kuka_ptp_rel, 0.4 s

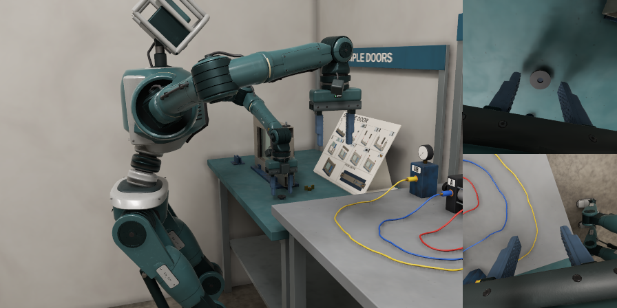R joints 125 64 -114 89 -75 98 -67, 459 -401 332, 0 0 -100, -100 0 0, 59. L joints 85 35 -116 100 -100 63 -11, 427 151 32, 0 0 -100, 98 18 -1, 56. Torso joints 396. Base. Camera 152 -1419 546, 6 97 -22, 100 -7 -4

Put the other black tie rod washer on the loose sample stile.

L: PTP_REL {A1 -1.17, A2 -0.53, A3 -0.26, A4 -1.10, A5 -0.75, A6 -0.83, A7 -0.06}
